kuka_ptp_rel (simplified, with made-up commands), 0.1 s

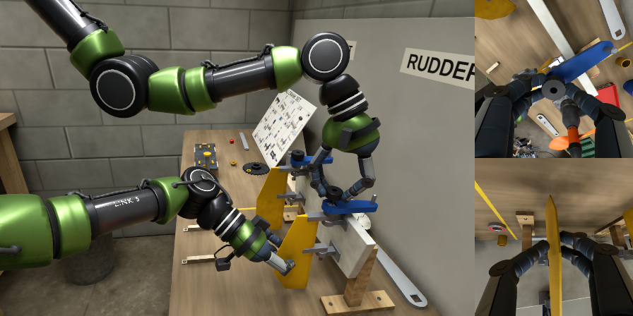R joints -39 12 67 -61 -70 -28, 608 27 106, 72 18 -67, -24 97 1, 11, tips 0 -15 146, 12 15 147, -12 13 147. L joints -15 34 72 16 -73 155, 689 31 261, -4 3 -100, 76 -65 -5, 23, tips 0 22 146, 12 -18 146, -12 -18 146. Torso joints 777. Base. Camera 440 -391 539, 13 89 -43, 99 -14 3

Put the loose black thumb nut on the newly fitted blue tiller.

R: PTP_REL {A1 0.01, A2 0.03, A3 -0.05, A4 0.00, A5 0.02, A6 0.01}
R: GRIP(0.0)
R: SET_thumb({thumb_x 0.0, thumb_y 1.4, thumb_z 0.0})
R: SET_index({index_x 0.0, index_y -1.5, index_z 0.0})
R: SET_middle({middle_x 0.0, middle_y -1.8, middle_z 0.0})
L: PTP_REL {A1 0.11, A2 0.07, A3 -0.61, A4 0.45, A5 0.21, A6 -0.75}
L: GRIP(7.7)
